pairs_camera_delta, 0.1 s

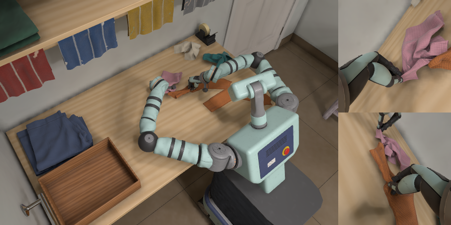R 132 -133 1586, -3 56 83, -83 -47 28, 0, tips 19 44 101, 20 56 108, 4 32 99. L -78 -109 1547, -1 55 84, 42 76 -49, 0, tips 12 -28 105, 18 -39 104, 4 -37 103. Base. Camera 2052, 2 -56 -83

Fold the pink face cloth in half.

R: position x=+2 y=-9 z=-13 rotation rx=-0.1 ry=+1.0 rz=-0.7 thumb thumb_x=-2 thumb_y=+23 thumb_z=-15 index index_x=-6 index_y=-37 index_z=-17 middle middle_x=+0 middle_y=-1 middle_z=-1 | L: position x=-3 y=-8 z=-11 rotation rx=-0.3 ry=-0.5 rz=+0.3 thumb thumb_x=+6 thumb_y=-36 thumb_z=-19 index index_x=-4 index_y=+22 index_z=-14 middle middle_x=+1 middle_y=+8 middle_z=-5 | base forward=+0 left=+0 turn_left=+0.0
